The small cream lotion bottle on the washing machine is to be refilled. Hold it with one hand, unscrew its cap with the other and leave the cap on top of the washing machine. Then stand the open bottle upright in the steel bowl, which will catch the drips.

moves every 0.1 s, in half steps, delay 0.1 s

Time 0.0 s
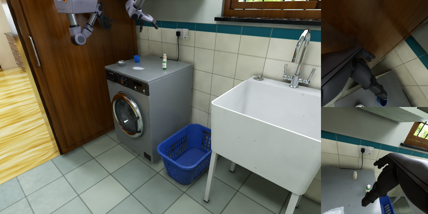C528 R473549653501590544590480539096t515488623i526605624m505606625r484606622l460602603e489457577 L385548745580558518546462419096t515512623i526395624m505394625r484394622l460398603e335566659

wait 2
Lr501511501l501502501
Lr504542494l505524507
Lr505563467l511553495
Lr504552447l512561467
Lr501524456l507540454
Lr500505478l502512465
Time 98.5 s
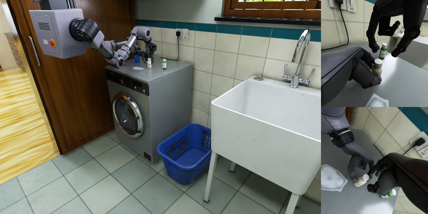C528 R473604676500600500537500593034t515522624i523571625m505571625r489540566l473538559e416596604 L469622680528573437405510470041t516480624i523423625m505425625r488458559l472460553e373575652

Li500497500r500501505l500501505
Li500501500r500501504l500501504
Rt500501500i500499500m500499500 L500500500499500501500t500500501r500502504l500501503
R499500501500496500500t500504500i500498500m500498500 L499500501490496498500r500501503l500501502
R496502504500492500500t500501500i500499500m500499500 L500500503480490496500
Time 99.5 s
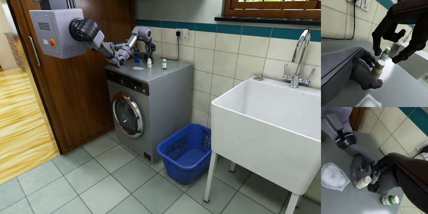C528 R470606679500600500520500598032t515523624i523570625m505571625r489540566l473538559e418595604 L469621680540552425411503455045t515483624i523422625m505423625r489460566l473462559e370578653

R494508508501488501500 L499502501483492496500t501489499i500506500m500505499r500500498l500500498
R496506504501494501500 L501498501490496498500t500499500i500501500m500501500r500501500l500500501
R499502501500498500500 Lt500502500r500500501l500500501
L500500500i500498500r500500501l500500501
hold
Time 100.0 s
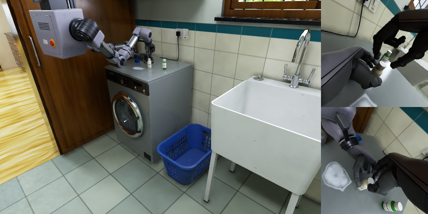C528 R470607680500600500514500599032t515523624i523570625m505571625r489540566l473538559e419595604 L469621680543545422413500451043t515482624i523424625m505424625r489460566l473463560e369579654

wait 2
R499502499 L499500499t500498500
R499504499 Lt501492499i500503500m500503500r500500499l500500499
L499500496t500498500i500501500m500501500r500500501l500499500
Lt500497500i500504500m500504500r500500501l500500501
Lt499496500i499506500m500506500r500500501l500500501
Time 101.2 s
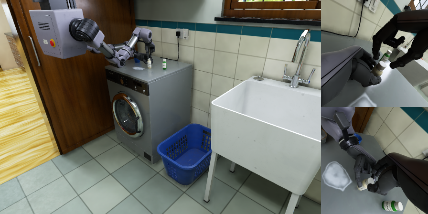C528 R469608679500600500515500599032t515523624i523570625m505571625r489540566l473538559e418595604 L469621680544546423413500451027t515475625i522433626m505433626r489460566l473462560e369581652

Lt504463483i499517494m500516492r500500497l500500497
Lt504466485i499518494r500500497
R500506500 L500502500t504466485i498521493m500520492r500500497l500500498
R500514500 Lt504466485r500500497l500500498
R500518500m500499500 L499504499r500500497l500500498
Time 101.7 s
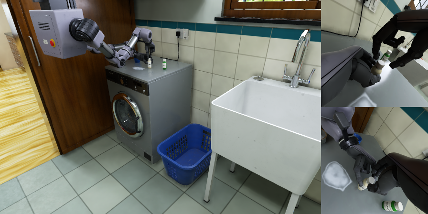C528 R469609679500600500515500599032t515523624i523570625m505571625r489540566l473538559e418596604 L469622680544546422413500451023t515471624i522432625m505432625r489460561l473462556e369581652

R499516499t500501500i500499500
R499514499t500504500i500498500 Lr500499497l500499498
R500512500t501513497i500494498m500495498r500500498l500500498
Rt500501500i500499500m500499500r500500501l500500501 L497504500
Rr500500501l500500501 Lr500499499l500499498
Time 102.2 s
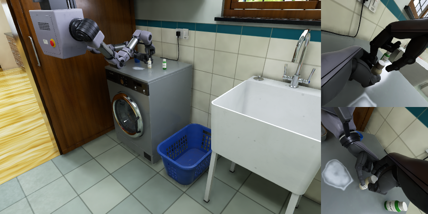C528 R469612679500600500514500599022t515530623i522566624m505567624r489540565l473538558e418597603 L469622680544546423413500451023t515471624i522433625m505432625r488459557l473461553e369581652

Rt499494501r500500501l500500501
Rt500497501
Rt500501500i500499500m500499500
R497500503t500505500i500495500m500496500 Lr500499499l500499499
R498500504
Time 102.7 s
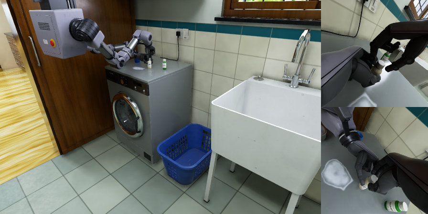C528 R469612680500600500515500599026t515527624i522567625m505567625r489540566l473538559e417597603 L469622680544545423413500451023t515471624i522433625m505432625r488458556l472460552e369581652

R498500504t500504500i500495500m500496500
R499500501500498500500t500499500i500495500m500496500
R499500501500494500500m500496500
R500500500500488500500t500501500i500499500m500501500
R501502499500468500500t501511498i500498499m500498499r500500499l500500499
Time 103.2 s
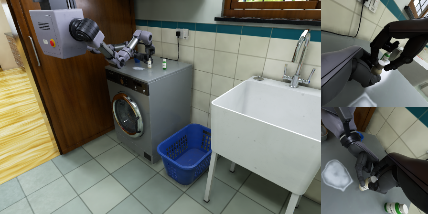C528 R469612680500600500510500599020t515527625i522561625m505562625r489540566l473538559e418596603 L469622680544545423413500451023t515471624i522433625m505432625r488457555l472460551e369581652

R500502497500446500500t502519495i500494497m500494497r500500497l500500497
R500500497500424500500t502522492i499491496m500491496
R500500500500410500500t501520493r500500497
R500498500500402503500i499490497m500490496r500500497l500500498
R501498499500404503500l500500498
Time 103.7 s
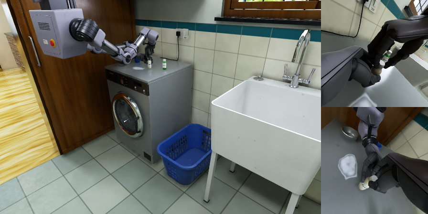C528 R469612680501600499446501584015t516531624i522560624m505562624r489540562l473538556e433586605 L469622680544546423413500451023t515471624i522433625m505432625r488457555l472460551e368581652

R501498499501416501500r500500497l500500498 L499506496
R500498500501432501500r500501497l500500498
R500500500501440501500t500517495i499492498m500492497
R500498500500456500500t500507498i500497499m500497499r500500501
Rt500499500i500500499m500501500l500500501
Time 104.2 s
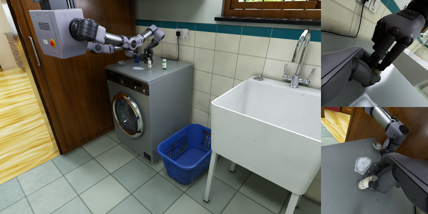C528 R470612680500600500408500539015t516531624i522560625m505562625r488541559l473538554e442563614 L469622680544546423413500451023t515471624i522433625m505433625r488457555l472460551e369581652

R497500500i500501500
R497500500500502500500m500501500
R499500501500518500500t499500500i500501500m500501500
R499500501500542500500t499499500i500502500m500502500
R499502499500568500500t500497500i500504500m500503500
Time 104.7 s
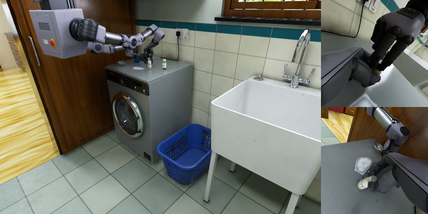C528 R470612680500600500413500549020t516528624i522563625m505564625r489540560l473538555e440570612 L469622680544546423413500451023t515471624i522433625m505433625r488457555l472460551e369581652

R497502497500588500500t500497499m500503500 Lt502465485
R496502498500598500500i500502500
R497502500500602500500
R499500501500602500500t500501500i500501500r500500502l500500501
R500500503500602500500t500501501i500502500m500501500r500500503l500500503
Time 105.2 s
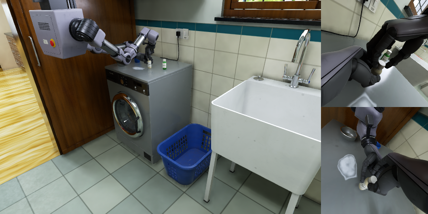C528 R469612680500600499481500598026t516525624i522566625m505567625r489540561l473538555e426593603 L469622680544545423413500451023t514471624i522433625m505432625r488457555l472460551e369581652

R499500501501574499500t499500501r500500504l500500503
R500500500501534499500l500500503
R501500499499508499500i500501500
R500500500r500500501
R499500501r500500501l500500501
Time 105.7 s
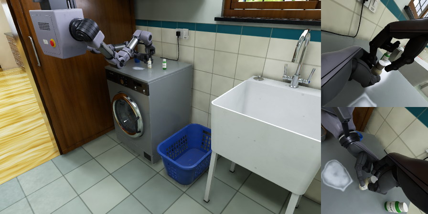C528 R469612680500600500515500599028t515525625i522568625m505568625r489540565l473538559e418596603 L469622680544545423413500451023t514471624i522433625m505432625r488457555l472460551e369581652

Rt500501500r500500501
Rt500505500i500497500m500497500r500500501
R499500496t500506500i500496500m500496500
Rt500503500
Rt500499499i500496500m500496500
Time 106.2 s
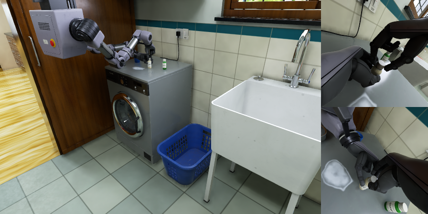C528 R469612680500600500514500599021t515529625i522565625m505564625r489540566l473538559e418597603 L469622680544546423413500451023t514471624i522433625m505432625r488457555l472460551e369581652

R500500500500496500500i500496500m500496500
R500500500500492500500t500499500i500496500m500496500
R500500500500476500500t500506499i500499499m500499499 Lt505465484
R499502499500452500500t501514497i500497499m500496498r500500497l500500498
R500502497500428500500t501520494i500494497m500494496
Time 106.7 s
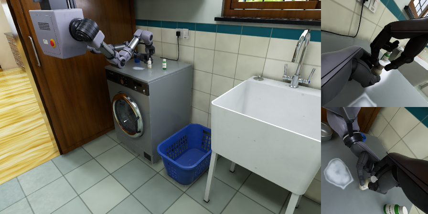C528 R469612680500600500495500600017t516530624i522562625m505562625r489540565l473538559e422595603 L469622680544546423413500451023t514471624i522433625m505432625r488457555l472460551e369581652

R501500499500414500500i499492497m500492496r500500497l500500497
R500500500500406503500t501518494i499491497m500491496r500500497
R500498500500404503500l500500498
R499498499501410501500m500492497r500500497l500500498
R499498499501426501500r500500497l500500498
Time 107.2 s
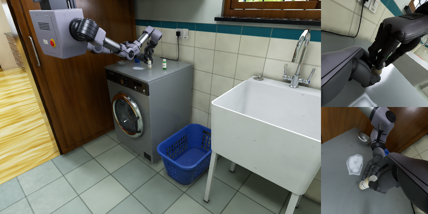C528 R470612679500600500424500566015t516531624i522561624m505561624r489540561l473538555e438579608 L469622680544546423413500451023t515471624i522433625m505433625r488457555l472460551e369581652

R500500500500434500500t501516495i499492497m500493497l500500498
R500500500500454500500t500507498i500497499m500497499r500501500l500501500
R499500499500478500500t500499500i500501500m500500499r500500502l500500501
Rm500501500
Ri500501500
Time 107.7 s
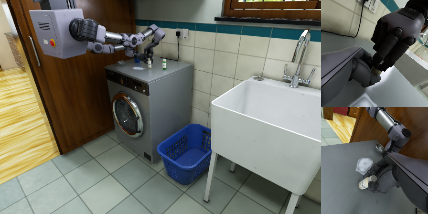C528 R470612679500600500407500537019t516529624i522562625m505562624r489540560l473538555e442563614 L469622680544546423413500451023t515471624i522433625m505432625r488457555l472460551e369581652

R499500501500518500500t499500500i500501500m500501500
R499500501500540500500t500499500i500502500m500502500
R497502497500562500500t500498500i500502500m500503500
R499502499500578500500i500502500m500502500
R497502500500586500500
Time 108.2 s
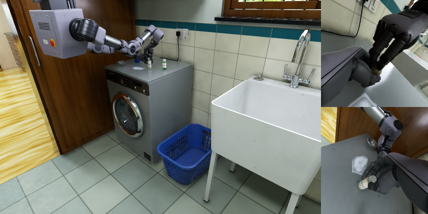C528 R470612679500600500429500570023t516527624i522565625m505565624r489540561l473538555e437581607 L469622680544546423413500451023t515471624i522433625m505433625r488457555l472460551e369581652

R497502500500588500500i500502500m500502500r500500502l500500502
R497502500500588500500t499499500r500500503l500500503
R499500501500590500500i500502500r500500504
R499500501500588500500i500502501m500501501l500500502
R499500501500584500500r500500502
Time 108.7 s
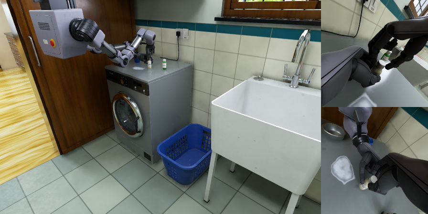C528 R469612680499600500502500600027t515526624i522567625m505567625r489540564l473538558e421596603 L469622680544546423413500451023t515471624i522433625m505432625r488457555l472460551e369581652

R500500500500562497500l500500501
Rt500499500r500500501l500500501
R501502501499506499500
R500502500
Ri500498500m500499500
